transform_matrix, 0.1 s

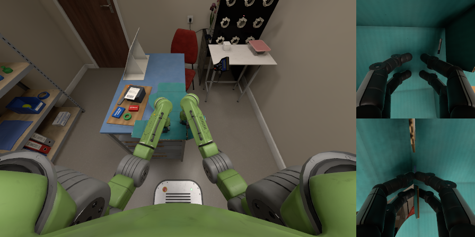R 520 -56 879, 18 0 -98, 2 100 0, 0, tips 19 -8 145, 18 6 146, -18 7 147, -18 -8 147. L 473 110 859, 1 14 -99, 2 99 14, 13, tips 18 15 147, 18 -14 146, -18 -15 146, -18 15 147. Base. Head 0 57. Camera 100 1 1571, 54 0 -84, 0 -100 0
right matrix: -0.984 0.017 0.176 0.520 0.017 1.000 -0.002 -0.056 -0.176 0.001 -0.984 0.879; gripper: 0.000; thumb: 0.019 -0.008 0.145; index: 0.018 0.006 0.146; middle: -0.018 0.007 0.147; ring: -0.018 -0.008 0.147
left matrix: -1.000 0.017 0.010 0.473 0.018 0.990 0.137 0.110 -0.008 0.137 -0.991 0.859; gripper: 0.013; thumb: 0.018 0.015 0.147; index: 0.018 -0.014 0.146; middle: -0.018 -0.015 0.146; ring: -0.018 0.015 0.147
base: 0.000 0.000 0.000
head: 0.002 0.998

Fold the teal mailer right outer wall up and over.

right matrix: -0.984 0.017 0.176 0.522 0.017 1.000 -0.001 -0.056 -0.176 0.002 -0.984 0.879; thumb: 0.019 -0.006 0.145; index: 0.018 0.003 0.145; middle: -0.018 0.002 0.145; ring: -0.018 -0.001 0.144
left matrix: -1.000 0.016 0.006 0.472 0.017 0.990 0.139 0.109 -0.003 0.139 -0.990 0.850; gripper: 0.030; index: 0.018 -0.031 0.150; middle: -0.018 -0.027 0.149
